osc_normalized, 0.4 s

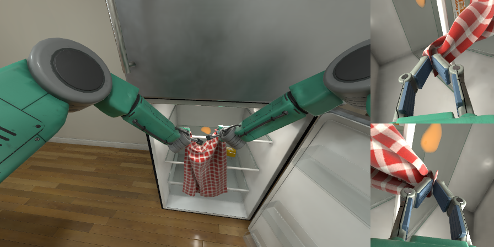R 714 -194 846, 88 1 -47, 47 0 88, 3. L 688 -9 851, 87 -15 -47, -46 9 -88, 3. Base. Head 0 32. Camera 135 -2 1255, 85 0 -53, 0 -100 0

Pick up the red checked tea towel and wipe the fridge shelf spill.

[0.543, 0.015, -0.144, 0.000, 0.000, 0.000, 1.00, 0.159, -0.035, -0.105, 0.000, 0.000, 0.000, 1.00, 0.000, 0.000, 0.000, 0.000, 0.000]
